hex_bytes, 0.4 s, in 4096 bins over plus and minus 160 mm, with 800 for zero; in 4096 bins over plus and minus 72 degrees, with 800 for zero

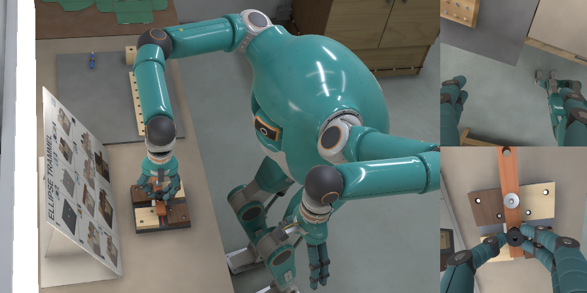R -41 1268 1003, 0 100 1, 99 -1 13, 16, tips 0 -17 145, 12 17 146, -12 16 146. L 274 1101 729, 0 100 0, -46 0 89, 126, tips 0 75 145, 12 -74 147, -12 -74 147. Base. Camera 1339, 7 73 68, 100 -9 0

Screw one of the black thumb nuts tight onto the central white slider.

81E8018077F5805D9DFE0800800800800800800800800800800800800800800800000800800800800800800800800800800800800
